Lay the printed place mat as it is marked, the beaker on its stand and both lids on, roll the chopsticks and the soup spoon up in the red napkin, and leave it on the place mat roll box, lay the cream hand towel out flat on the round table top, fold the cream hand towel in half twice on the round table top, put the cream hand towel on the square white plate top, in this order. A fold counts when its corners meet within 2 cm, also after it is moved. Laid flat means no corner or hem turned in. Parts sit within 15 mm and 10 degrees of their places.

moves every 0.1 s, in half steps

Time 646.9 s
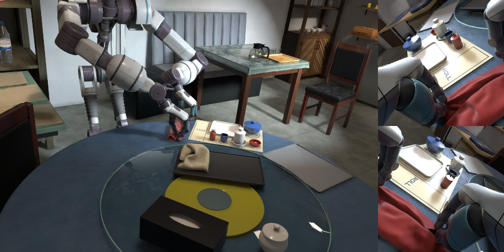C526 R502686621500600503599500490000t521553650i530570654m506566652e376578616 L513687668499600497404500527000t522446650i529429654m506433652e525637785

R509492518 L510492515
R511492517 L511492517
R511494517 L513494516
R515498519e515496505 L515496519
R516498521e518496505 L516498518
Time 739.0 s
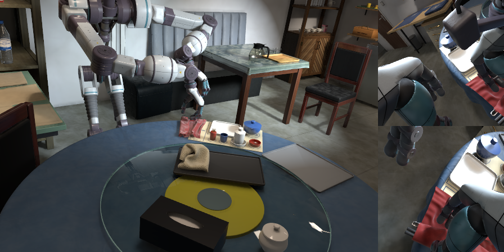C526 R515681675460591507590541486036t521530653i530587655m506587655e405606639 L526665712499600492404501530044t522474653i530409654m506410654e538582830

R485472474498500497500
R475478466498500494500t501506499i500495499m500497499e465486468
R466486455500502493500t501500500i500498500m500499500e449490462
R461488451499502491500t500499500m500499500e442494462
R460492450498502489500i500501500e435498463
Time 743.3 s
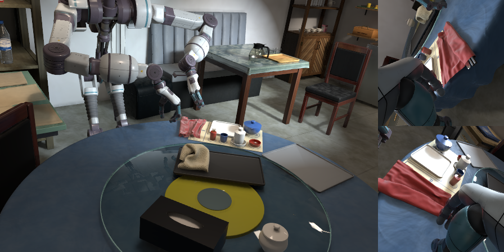C526 R487673638485599503597515482030t522533653i530584655m506584655e357603617 L532678709549587506495496600044t522474653i530409654m506410654e538581831

L510518493516562466500
L507518493516562466500
L506518491515562464500
L506516491514562462500
L503514491513564461500
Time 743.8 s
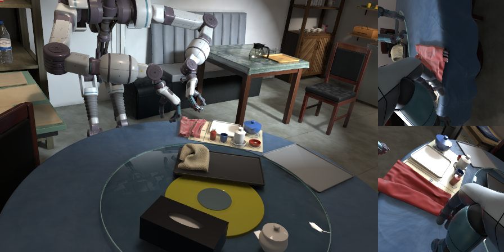C526 R487673638485599503597515482030t522533653i530584655m506584655e357603617 L535681707570570486539479590044t522474653i530409654m506410654e538581832

L502512492510562460500
L497514492510562460500
L495514492510562460500
L492512491507562460500
L488510493505560461500
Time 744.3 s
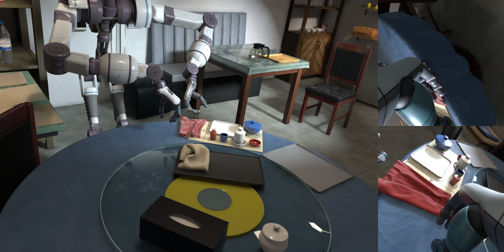C526 R487673638485599503597515482030t522533653i530584655m506584655e357603617 L534684702572545447569449551044t522474653i530409654m506410654e538580832

L485510495505558461500
L483510497504556462500
L482510498502554463500
L477512501501552466500
L475510502500550467500
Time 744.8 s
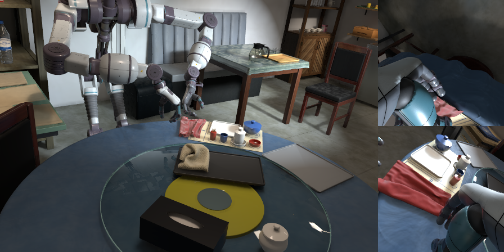C526 R487673638485599503597515482030t522533653i530584655m506584655e357603617 L529685700550526417565425515044t522474653i530409654m506410654e537579833

L473510503498548468500
L474508505498546471500
L474510508497544473500
L477508508496540476500
L475510509496536476500
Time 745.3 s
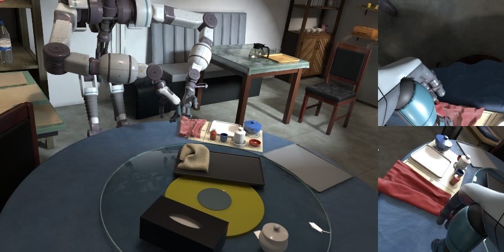C526 R487673638485599503597515482030t522533653i530584655m506584655e357603617 L521687701518515403546411495044t522474653i530409654m506410654e537579833

L477506508496532479500
L478506510495530482500
L482506509497526485500
L483506511498522487500
L487504506498518489500
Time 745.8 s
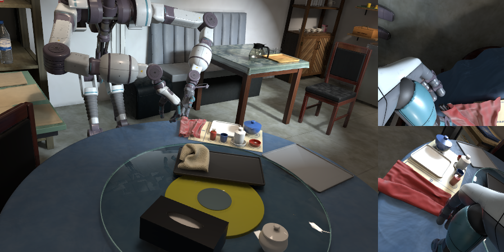C526 R487673638485599503597515482030t522533653i530584655m506584655e357603617 L515689703497511401530405489044t522474653i530409654m506410654e537578833

L488504508497514492500
L492504505498510494500
L495502503499506496500
L498500501
L500500500
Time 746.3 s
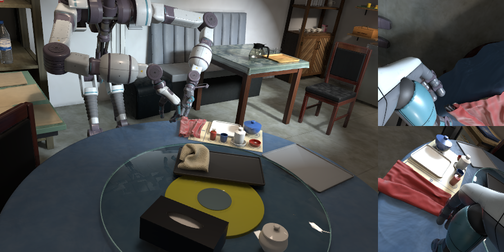C526 R487673638485599503597515482030t522533653i530584655m506584655e357603617 L512689704488510401523404487044t522474653i530409654m506410654e537578833

hold
hold
hold
L501502497
L502504492
L503508486
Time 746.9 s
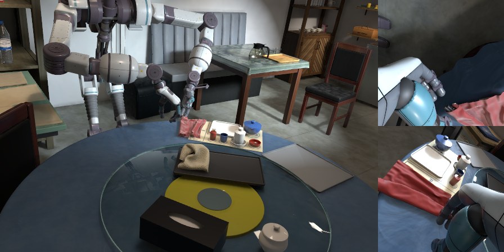C526 R487673638485599503597515482030t522533653i530584655m506584655e357603617 L513690704488510401523404487044t522474653i530409654m506410654e538578832

L505512482
L506514480
L506512477
L504510476500502500500
L499506477
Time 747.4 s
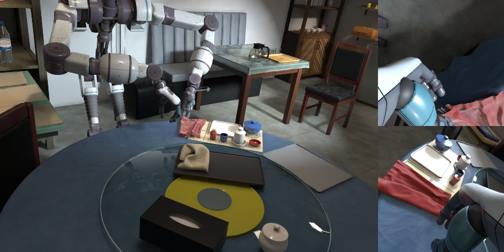C526 R487673638485599503597515482030t522533653i530584655m506584655e357603617 L514693698488510401523404487044t522474653i530409654m506410654e540582827

L495506477
L496502476
L497502478
L499500479
L496502483
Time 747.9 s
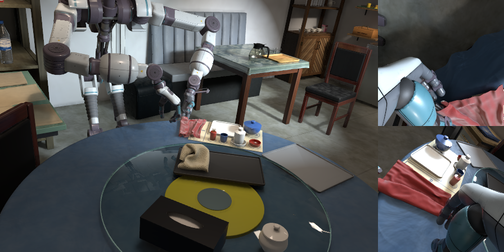C526 R487673638485599503597515482030t522533653i530584655m506584655e357603617 L513693692488510401523404488044t522474653i530409654m506410654e542583821

L497502485
L497502488
L498500489
hold
L499500496
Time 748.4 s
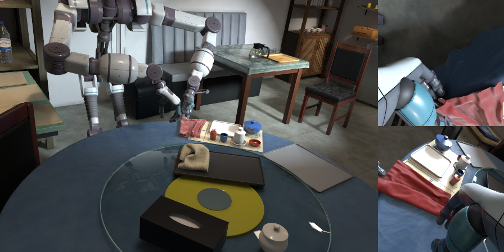C526 R487673638485599503597515482030t522533653i530584655m506584655e357603617 L513693689488510401523404487044t522474653i530409654m506410654e543583818

L499500498
hold
hold
Lt500497500i500503500m500502500
Lt500496500i500502500m500501500
Lt500499500i500501500
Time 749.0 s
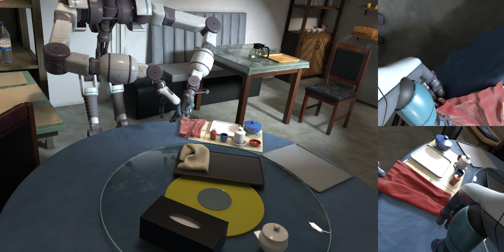C526 R487673638485599503597515482030t522533653i530584655m506584655e357603617 L513693689488510401523404487040t522472653i530411654m506411654e543583818

Lt500499500i500501500
Lt500494499i500504499m500502499
Lt500499500i500501500m500501500
Lt500499500i500503500m500504500
Lt500496499i500503500m500501500
Lt500501500i500500501
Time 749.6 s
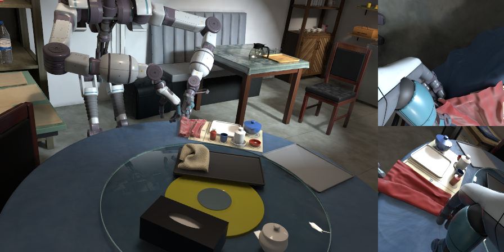C526 R487673638485599503597515482030t522533653i530584655m506584655e357603617 L513693689488510401523404487032t522467652i530416654m506414654e543583818

Lt500501500i499500500
Lt500496500i500503499m500502500
Lt500501501i500502500m500500501
Lt500498501i500502501m500503501
Lt500498500i500501500m500501500
Lt501489498i500506499m500504499
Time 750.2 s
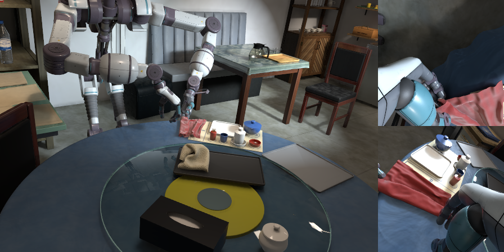C526 R487673638485599503597515482030t522533653i530584655m506584655e357603617 L513693689488510401523404487030t522467653i530417655m506415655e543583818

Lt499500500i500501500m500502500
Lt500498500i500502500m500501500
Lt499503501i500500501
Lt500500501i500501500m500503500
Lt500495499i500504499m500502500
Lt500499500i500502500m500501500
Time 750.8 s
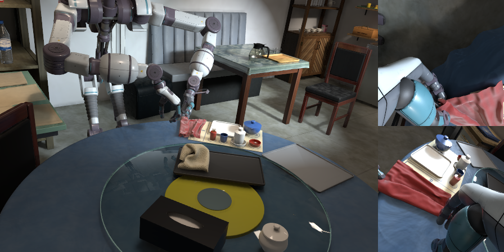C526 R487673638485599503597515482030t522533653i530584655m506584655e357603617 L513693689488510401523404487022t522463653i530421654m506419654e543583818

Lt500498500i500502500m500503500
Lt500499500i500499500m500501500
Lt500492498i500505498m500503499
Lt499500500i500501500m500502500
Lt500499500m500501500
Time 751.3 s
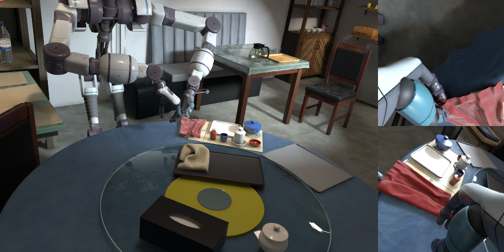C526 R487673638485599503597515482030t522533653i530584655m506584655e357603617 L513693689488510401523404487013t522457652i530425653m506422654e543583818

Lt501495499i500503500m500502500
Lt502486495i500509497m500504498
Lt502484495i500510497m500506498
hold
hold
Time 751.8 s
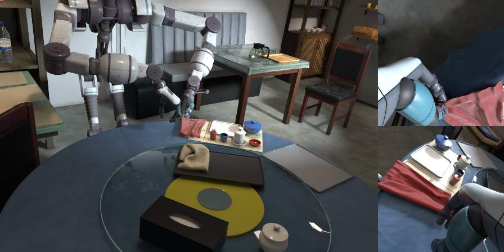C526 R487673638485599503597515482030t522533653i530584655m506584655e357603617 L513693689488510401523404487002t522450650i530429653m506426653e543583818

Li499507497
Lt501490497i499508498m500503500
hold
Lm500503499
Lt501489496i500510496m500504498
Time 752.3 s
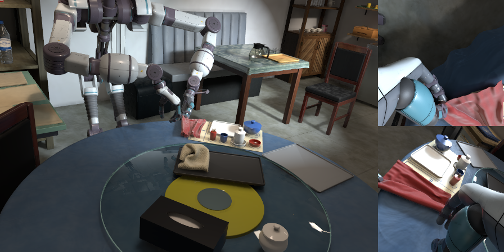C526 R487673638485599503597515482030t522533653i530584655m506584655e357603617 L513693689488510401523404487002t522450651i529429654m506427653e543583818

Lt501488496
Lt499507502i500497501m500501501
Lm500502501
Lm500503501
Lm500504500
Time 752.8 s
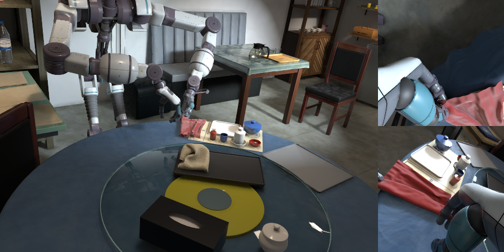C526 R487673638485599503597515482030t522533653i530584655m506584655e357603617 L513693689488510401523404487007t521455653i529427654m506429654e543583818

Lm500504500
Lm500505500
Lm500505500
Lm500505500
Lm500506500
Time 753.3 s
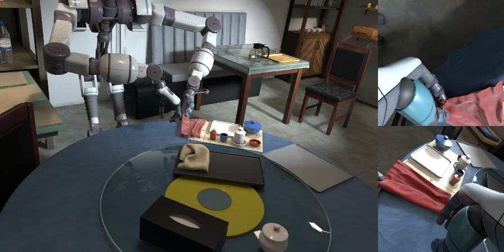C526 R487673638485599503597515482030t522533653i530584655m506584655e357603617 L513693689488510401523404487007t521458653i529426655m505435655e543583818

Lt501493498i500505498m501502498
Lt501486496i500509497m501504497
Lt500490498i500506499m501502498
hold
hold
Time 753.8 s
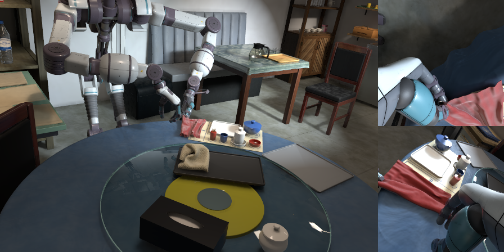C526 R487673638485599503597515482030t522533653i530584655m506584655e357603617 L513693689488510401523404487001t523454653i529431654m506434656e543583818

Lm500506497
Lt500493498i500503499
hold
hold
Lm501506498
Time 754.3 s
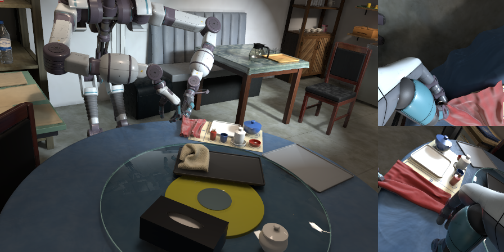C526 R487673638485599503597515482030t522533653i530584655m506584655e357603617 L513693689488510401523404487001t523454653i530431654m505434655e543583818

hold
hold
hold
hold
hold
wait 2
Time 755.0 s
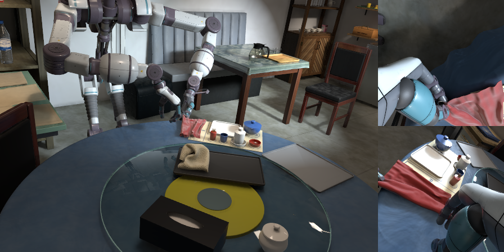C526 R487673638485599503597515482030t522533653i530584655m506584655e357603617 L513693689488510401523404487000t523454653i530431654m506435656e543583818

L501498502502498513500
L503498501505496526500
L506498501505496533500t499492498i500504499
L506496498505496533500t499490497i500505499m500506497
L504498502505496533500t499488496i500506498m500507496
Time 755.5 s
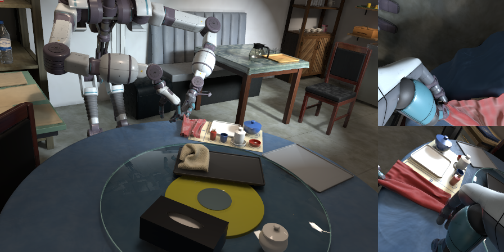C526 R487673638485599503597515482030t522533653i530584655m506584655e357603617 L513693689489510401543411486000t523453653i530431654m506435656e542583819

L504494499505496533500t500485495i500508497m501508496
L504498502505496533500t500484494i500509496m501509496
L504496499505498533500t500482494i499510496
L503496501505498533500t499488496i499507498m501507497
L504496499503496534500t499490497i500505498
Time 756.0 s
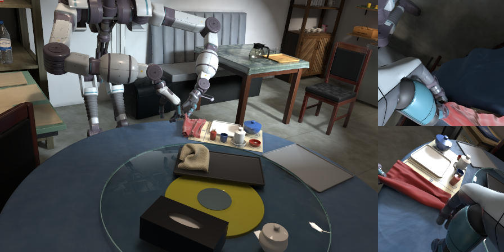C526 R487673638485599503597515482030t522533653i530584655m506584655e357603617 L514692689489511401567427484000t523453653i529431654m505435656e543584818

L503496501503496534500t499492497i500505498m501506497
L503498501505496533500t499491497e503506486
L503496501505496533500t499490497m500507497
L503498501504496531500i500506498
L501500502505496533500t499489497
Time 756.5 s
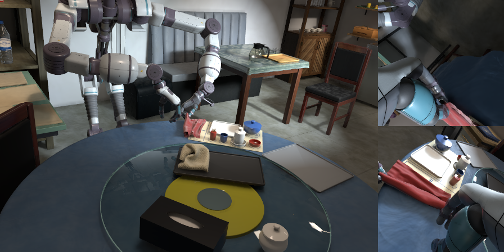C526 R487673637485599503597515482030t522533653i530584655m506584655e357603617 L515691690490511401586450485000t524453653i530431654m505436656e543586816

L503498501503496534500t499488496i500507498
L503498501503496534500
L503498501504496531500t499486495i499508497m501508496
L503498501504496531500t499485495i499509497
L503498501503496534500
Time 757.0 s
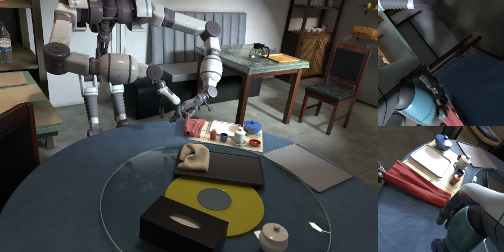C526 R487673638485599503597515482030t522533653i530584655m506584655e357603617 L516690690490512401597477488000t524453653i530431654m505436656e543589813

L500498500503496534500t500484494i500510496
L503498501505494533500t500483494m502509496
L503496501505494533500t500482494i499511496e502512484
L501498502504496531500
L499498498500498519500t499483494i499510496
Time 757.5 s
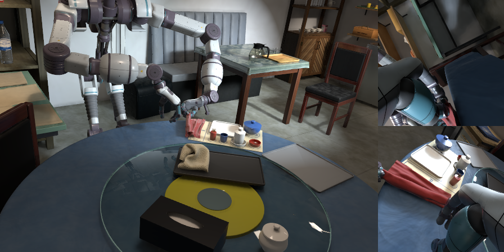C526 R487673638485599503597515482030t522533653i530584655m506584655e357603617 L516689690491513401600504492000t524453653i530431654m506436656e543593809

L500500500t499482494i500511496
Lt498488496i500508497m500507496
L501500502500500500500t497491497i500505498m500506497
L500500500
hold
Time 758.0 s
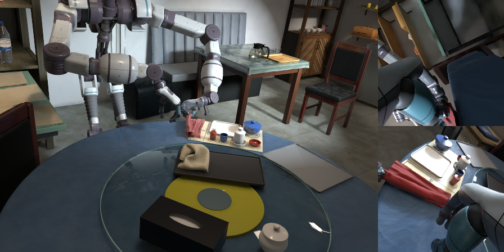C526 R487673638485599503597515482030t522533653i530584655m506584655e357603617 L516689690491512401599510492000t525453653i530431654m505437656e543594809

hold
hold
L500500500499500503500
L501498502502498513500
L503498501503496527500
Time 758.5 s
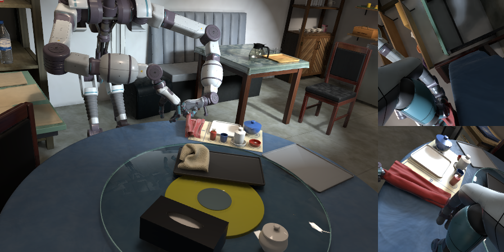C526 R487673638485599503597515482030t522533653i530584655m506584655e357603617 L516689690491512401599516493000t525453653i530431654m505437656e543594809

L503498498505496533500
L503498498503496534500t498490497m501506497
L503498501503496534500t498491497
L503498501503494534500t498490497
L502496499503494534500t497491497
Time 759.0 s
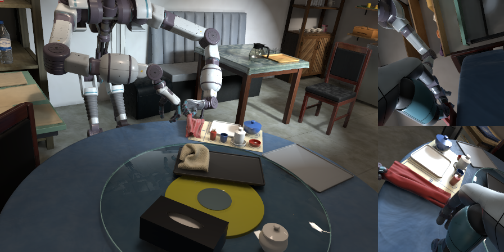C526 R487673638485599503597515482030t522533653i530584655m506584655e357603617 L517688690491513401590544498000t525453653i530431654m505437656e542599806

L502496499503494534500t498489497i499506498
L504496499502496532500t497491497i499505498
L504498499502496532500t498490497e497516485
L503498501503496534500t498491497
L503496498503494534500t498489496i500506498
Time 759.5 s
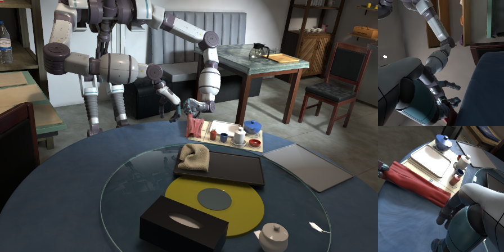C526 R487673637485599503597515482030t522533653i530584655m506584655e357603617 L518687690491513401573569502000t525453654i529431654m506437656e541604803

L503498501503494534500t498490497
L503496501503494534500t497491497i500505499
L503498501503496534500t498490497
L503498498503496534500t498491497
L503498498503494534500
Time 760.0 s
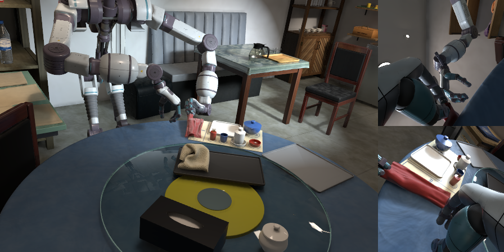C526 R487673638485599503597515482030t522533653i530584655m506584655e357603617 L519687689492513401549587507000t525453654i529432654m506437656e540608802

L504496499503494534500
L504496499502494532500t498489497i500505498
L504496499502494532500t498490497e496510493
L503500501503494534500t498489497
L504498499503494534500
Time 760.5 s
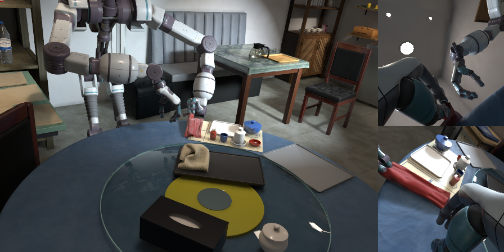C526 R487672637485599503597515482030t522533653i530584655m506584655e357602617 L520686689493513401521597511000t525453654i530432654m506437656e538611802

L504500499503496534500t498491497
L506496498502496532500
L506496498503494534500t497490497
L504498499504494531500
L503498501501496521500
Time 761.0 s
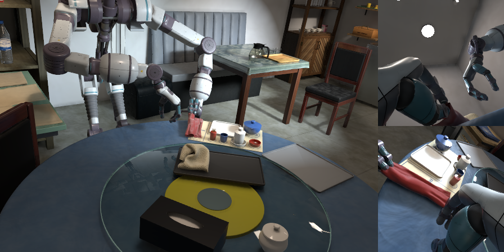C526 R487673638485599503597515482030t522533653i530584655m506584655e357603617 L522685689493513401492599514000t525453654i530432654m506437656e537613803

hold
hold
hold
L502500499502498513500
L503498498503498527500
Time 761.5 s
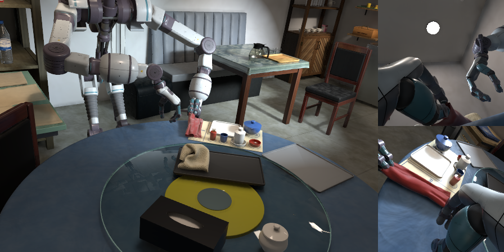C526 R487673638485599503597515482030t522533653i530584655m506584655e357603617 L522685689493513401485598514000t525453654i530432654m506437656e537613803

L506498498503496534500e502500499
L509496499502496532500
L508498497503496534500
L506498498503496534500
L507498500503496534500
